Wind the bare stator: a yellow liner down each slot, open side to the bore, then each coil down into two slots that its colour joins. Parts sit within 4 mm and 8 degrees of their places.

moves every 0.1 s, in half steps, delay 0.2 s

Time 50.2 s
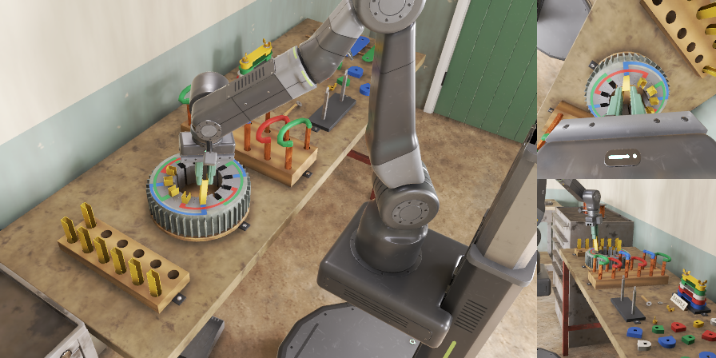C542 R472684443491599506403493477013e546566425

R489544509491500487500
R496556506495500492500
R500554502
R502546500
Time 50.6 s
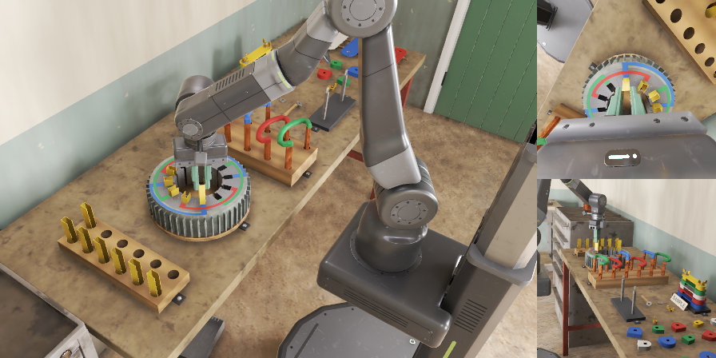C542 R470693445500600499403500478013e534570427

R502530498
R502516500500500502511
hold
R502500500
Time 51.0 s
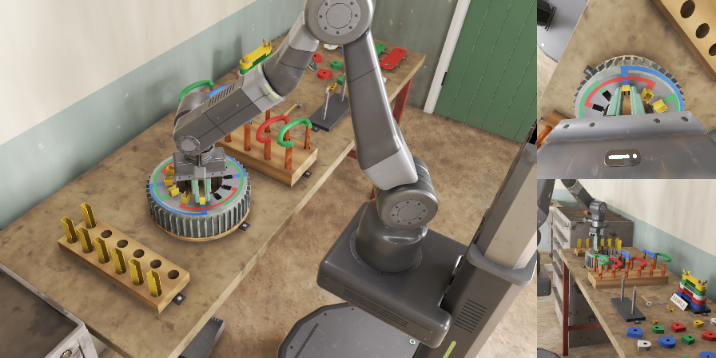C542 R470700445500600499403500478013e529573427

hold
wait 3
R502484500
R502470500
R498458500500506500500
